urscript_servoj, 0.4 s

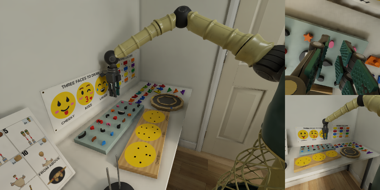R joints 130 48 20 82 -55 -60 40, 796 -569 126, 1 0 -100, -54 -84 -1, 22. Torso joints 567. Base. Camera 751 277 510, -15 -89 -43, -99 16 0
servoj([2.2612, 0.8392, 0.3537, 1.4279, -0.9548, -1.0481, 0.7064])
rq_move(204)
set_torso([0.567])
set_base([0.000, 0.000, 0.0000])

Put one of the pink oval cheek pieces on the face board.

servoj([2.1771, 0.8367, 0.3638, 1.4206, -0.9773, -0.9841, 0.7192])
set_base([0.000, 0.000, -0.0002])
